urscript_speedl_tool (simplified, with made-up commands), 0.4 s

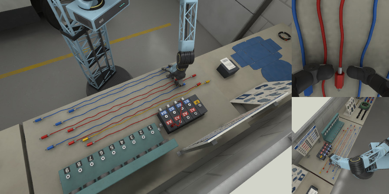R 274 900 597, 1 100 8, -47 -7 88, 21, tips 0 -23 157, 30 124 157, 0 21 160, -30 125 157. Base. Camera 907, 6 89 44, 100 -6 0

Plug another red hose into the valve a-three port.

speedl(in_tool([0.000, -0.002, 0.002, 0.00, 0.00, 0.00]), a=5)
rq_move(234)
set_thumb([0.000, 0.011, 0.001])
set_index([0.000, 0.000, 0.000])
set_middle([0.000, -0.012, 0.002])
set_ring([0.000, 0.000, 0.000])
set_base([0.000, 0.000, 0.000])
